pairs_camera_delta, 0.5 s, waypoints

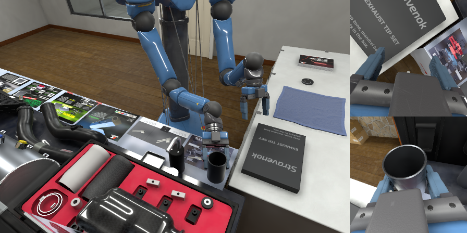R 149 177 757, -1 91 -42, -100 2 7, 65. L 345 -9 904, 12 97 21, -96 17 -24, 94. Camera 757, -6 -75 -66

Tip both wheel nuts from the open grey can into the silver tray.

R: position x=-36 y=-81 z=+87 rotation rx=+1.3 ry=+6.7 rz=+14.3 grip=-10 | L: position x=+0 y=-1 z=+0 rotation rx=-0.1 ry=+0.0 rz=+0.0
